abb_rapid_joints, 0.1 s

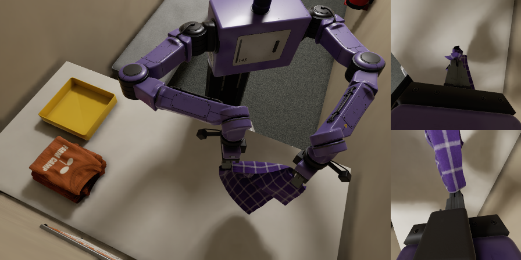R joints 100 56 90 109 -56 -112 11, 516 -227 282, 20 -5 -98, 96 -20 20, 2. L joints 100 7 86 60 -55 -98 -68, 620 -16 274, 17 -10 -98, 47 -87 17, 3. Torso joints 777. Base. Camera 812 -414 1093, -47 12 -87, 21 98 2
T_ROB_R: MoveAbsJ [100.1,55.6,90.2,109.1,-56.3,-111.6,11.3], vmax, fine, tool0;
T_ROB_R: g_MoveTo 2.2;
T_ROB_L: MoveAbsJ [99.6,7.0,86.0,59.6,-54.6,-98.2,-68.3], vmax, fine, tool0;
T_ROB_L: g_MoveTo 3.2;
Set_torso [777.3];
Set_base [0.0,0.0,0.0];

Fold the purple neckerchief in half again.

T_ROB_R: MoveAbsJ [102.9,55.5,90.9,105.8,-57.0,-113.3,10.0], vmax, fine, tool0;
T_ROB_R: g_MoveTo 5.1;
T_ROB_L: MoveAbsJ [102.1,5.8,86.6,56.7,-56.0,-96.4,-61.4], vmax, fine, tool0;
T_ROB_L: g_MoveTo 6.1;
Set_torso [776.3];
Set_base [0.1,0.0,0.0];
